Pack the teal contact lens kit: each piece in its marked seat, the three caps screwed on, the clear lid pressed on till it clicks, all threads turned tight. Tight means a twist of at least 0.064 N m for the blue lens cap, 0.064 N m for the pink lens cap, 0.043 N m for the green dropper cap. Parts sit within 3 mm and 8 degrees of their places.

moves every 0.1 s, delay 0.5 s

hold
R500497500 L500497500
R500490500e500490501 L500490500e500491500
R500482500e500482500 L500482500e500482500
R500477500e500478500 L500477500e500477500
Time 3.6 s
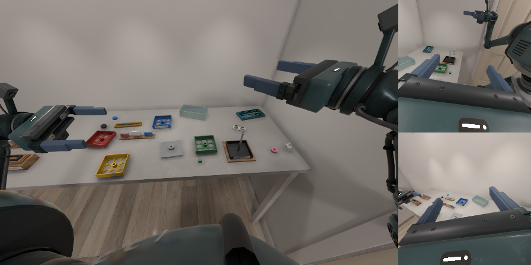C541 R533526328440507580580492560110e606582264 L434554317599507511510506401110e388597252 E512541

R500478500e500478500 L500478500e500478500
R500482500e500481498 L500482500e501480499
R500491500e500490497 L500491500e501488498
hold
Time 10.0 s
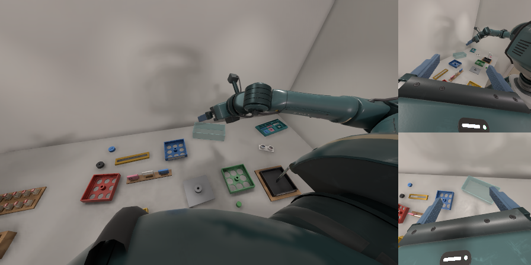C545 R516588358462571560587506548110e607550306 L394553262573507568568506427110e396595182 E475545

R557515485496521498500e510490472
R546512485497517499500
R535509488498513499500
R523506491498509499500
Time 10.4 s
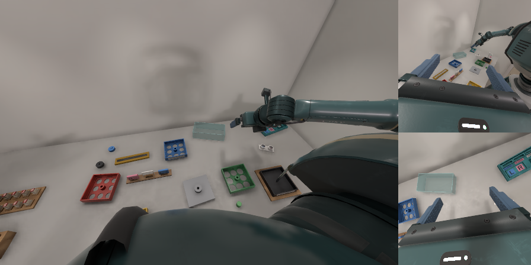C545 R551601358493580559600503508110e618539291 L394553262573507568568506427110e396595182 E475545

R512503495499505499500
hold
hold
hold
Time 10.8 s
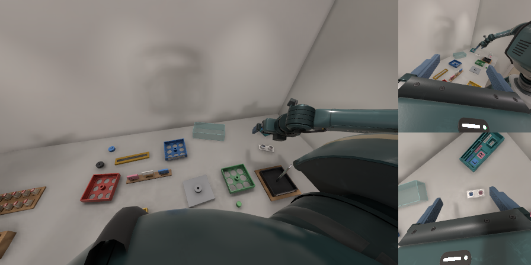C545 R574608351510583555598501479110e622534279 L394553262573507568568506427110e396595182 E475545

R499507496500500500461
R498515493
R499523496
R500527501500499500500
R501523504
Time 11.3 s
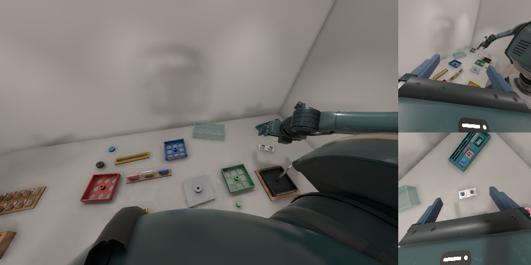C545 R579609350515584553596500473110e623532276 L394553262573507568568506427110e396595182 E475545

R501514505
R501506503
hold
R500500500
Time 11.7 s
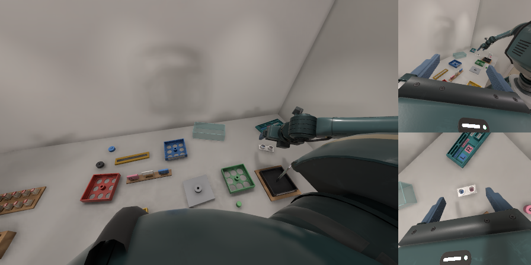C545 R578614348515584553596500473090e622533278 L394553262573507568568506427110e396595183 E475545

hold
hold
R501504501
R501510502
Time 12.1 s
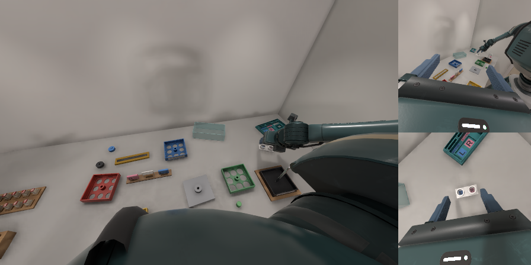C545 R579621349514584553597500474071e621535281 L394553262573507568568506427110e396595182 E475545

R502517506499499500500
R503522509
R504519510
R502513508
R501508505
R501505503
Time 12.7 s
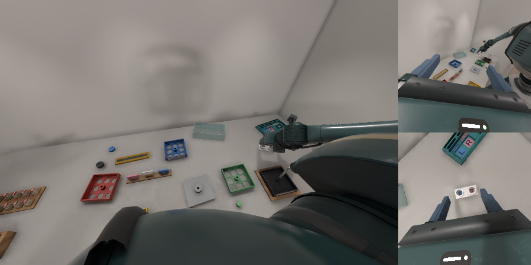C545 R579623350514584553597500474071e621536283 L394553262573507568568506427110e396595183 E475545

hold
hold
hold
R500500500500500500483
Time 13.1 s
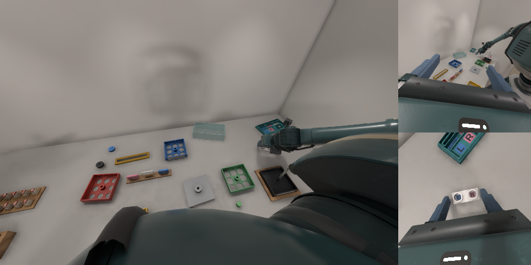C545 R580631354514584552597500475071e619539287 L394553262573507568568506427110e396595182 E475545

hold
hold
hold
hold
hold
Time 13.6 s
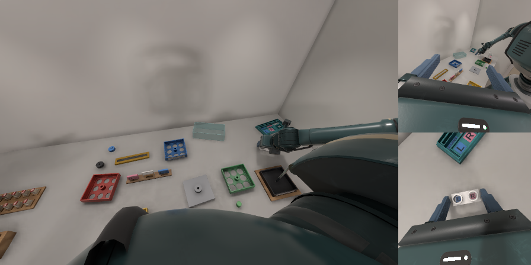C545 R580632354514584552597500475071e619540288 L394553262573507568568506427110e396595182 E475545

R500500500500500500493
R500500500500500500504
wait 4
R500493500
R500485501500499500500
R502477506500494500500
R505474513500489500500
R509478521500485500500
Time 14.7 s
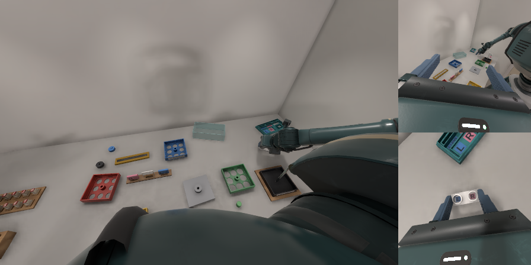C545 R580632354514584552597500475059e619540288 L394553262573507568568506427110e396595182 E475545

R512483527500483500500
R513489530500482500500
R514492531500482500500
R514496532500482500500
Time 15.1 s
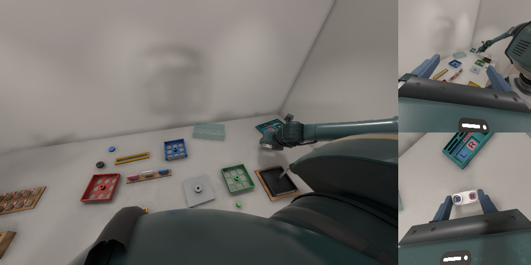C545 R581625356511584553598500480059e620537285 L394553262573507568568506427110e396595182 E475545

R514498532500482500500
R513501531500482500500
R513504529501483500500
R510510523501486500500
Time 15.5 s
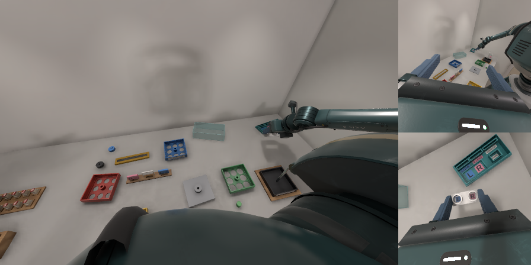C545 R586619367498584554600500504059e621534282 L394553262573507568568506427110e396595182 E475545

R507514515500491499500
R503514507500495499500
R501511502
R500506500
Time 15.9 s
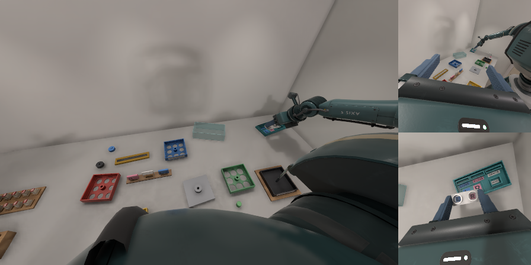C545 R592618381484584551596500529059e620537287 L394553262573507568568506427110e396595182 E475545

hold
hold
hold
hold
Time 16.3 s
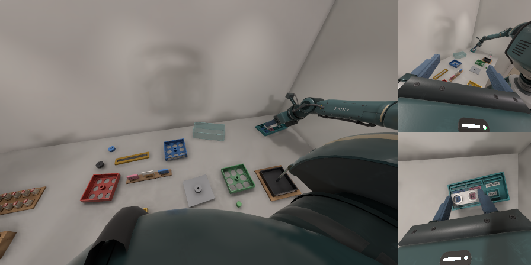C545 R595624386478584550592500540059e617542293 L394553262573507568568506427110e396595182 E475545

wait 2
R500504499
R500508499
R500512499
R500514499
R500512499
R501508499
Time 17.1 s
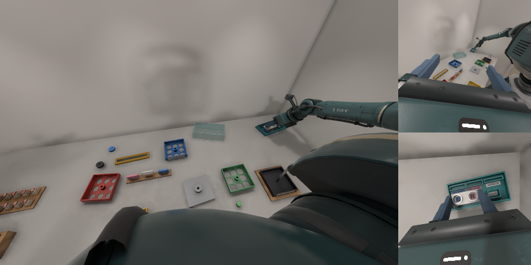C545 R595625386479584550592499540059e617543294 L394553262573507568568506427110e396595182 E475545

R500504500
R500505500
hold
hold
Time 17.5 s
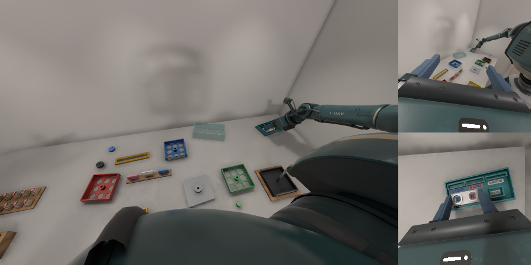C545 R595630386479584550592500540059e616544295 L394553262573507568568506427110e396595182 E475545

hold
R499501499
R498500497
R496500494
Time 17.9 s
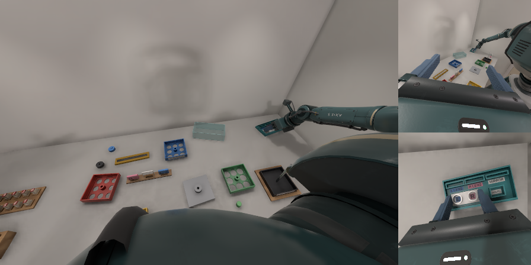C545 R595631386479584550592500540059e615545296 L394553262573507568568506427110e396595183 E475545

R494500491
R493500490
R493500490
R493500491500499501500
R494500491
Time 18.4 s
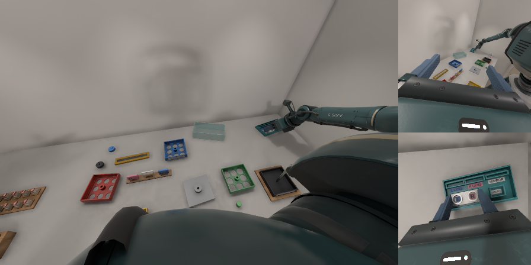C545 R594631385479584550592499540059e616544295 L394553262573507568568506427110e396595182 E475545

R495500491
R496500493
R497500495
R498500497
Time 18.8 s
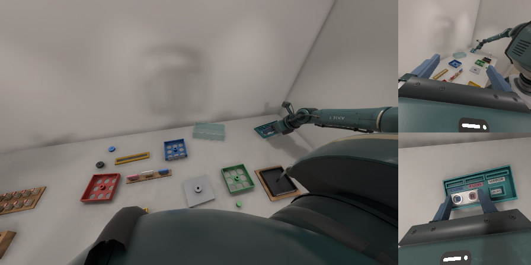C545 R592631381479584550592499540059e617543293 L394553262573507568568506427110e396595182 E475545

hold
hold
hold
R500500500500500500510
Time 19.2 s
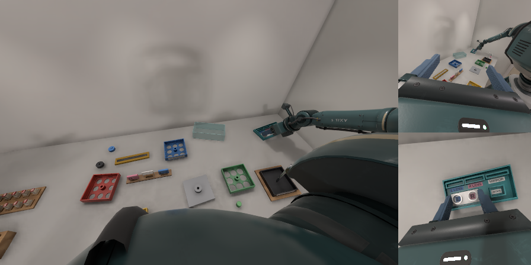C545 R590631378478584550591500541059e618541292 L394553262573507568568506427110e396595182 E475545

R500500500500500500506
hold
hold
hold
hold
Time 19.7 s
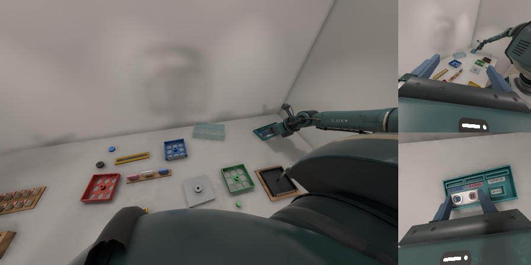C545 R589631377478584550591500541059e618541291 L394553262573507568568506427110e396595182 E475545

R500492500
R498483499
R490473495500501500500
R478468489e507490485
R466472482500502499500e506493486
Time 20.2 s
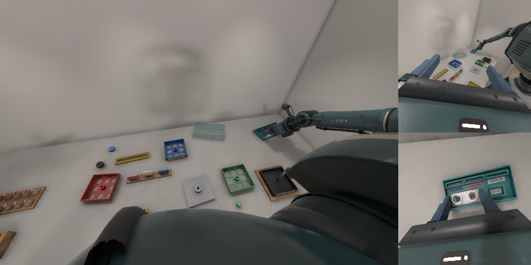C545 R589631377478584550591500541065e618541291 L394553262573507568568506427110e396595182 E475545

R457481477500503500500
R452489474500503500500
R450492474500503500500
R450493474500503500500
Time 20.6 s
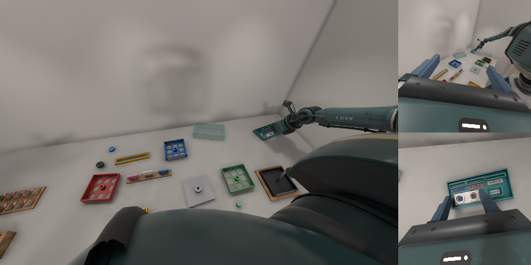C545 R588625377478584550591500541065e619538289 L394553262573507568568506427110e396595182 E475545

R450494474
R450496474500502501500
R450497474499503501500
R450498474499503500500
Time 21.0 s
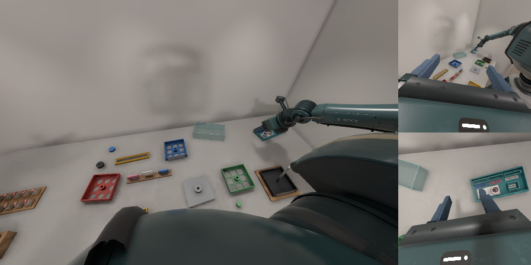C545 R571616368480584550593499538065e620536285 L394553262573507568568506427110e396595182 E475545

R449499474500503500500
R449499474500503500500
R450500474500503500500e465527540
R450500474500502500500
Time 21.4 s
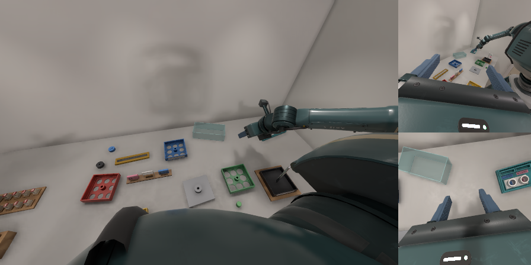C545 R550613357482584551594499535065e618540290 L394553262573507568568506427110e396595182 E475545

R450500474500502500500
R450501474499503500500
R449502474500503500500e437529530
R449502474500503500500e432525524
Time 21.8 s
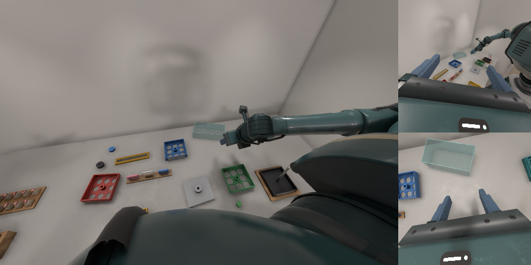C545 R528612346484584552595500530065e609550304 L394553262573507568568506427110e396595182 E475545

R449502474e431516519
R449503474499502501500e429503516
R449503474499502501500e427491513
R449504475500502500500e427483509
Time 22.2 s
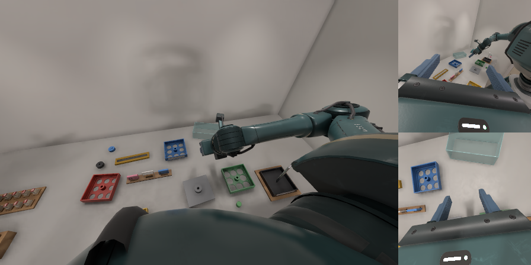C545 R507612335486584552596500527065e589562320 L394553262573507568568506427110e396595182 E475545

R452505477500502500500e431479502
R460507483e445478498
R470509490e461482496
R483510498e480490497
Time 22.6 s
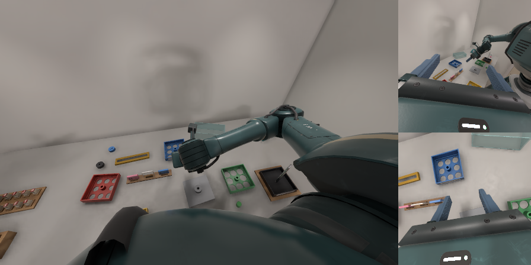C545 R486613324487584553597500523065e560569329 L394553262573507568568506427110e396595182 E475545

R493509502
R499506503
hold
hold
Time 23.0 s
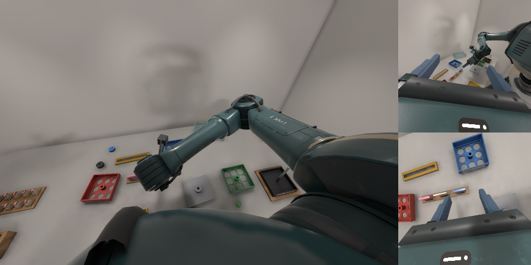C545 R466616315489584553598500520065e532561331 L394553262573507568568506427110e396595182 E475545

hold
hold
R501503503500500500483
R502508506
